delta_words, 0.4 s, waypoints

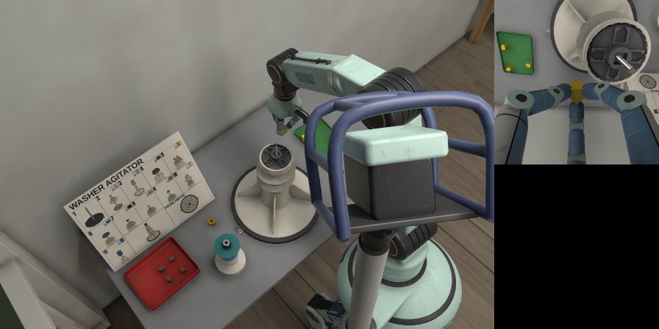R 55 1107 803, 0 100 0, -98 0 -21, 12, tips 0 -14 145, 13 7 146, -12 7 145. Base. Camera 1463, -4 85 52, 100 5 0

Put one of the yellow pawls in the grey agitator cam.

R left 45 down 6 near 36 cw 2 close 12t500509496i489491493m509495495 B500500500
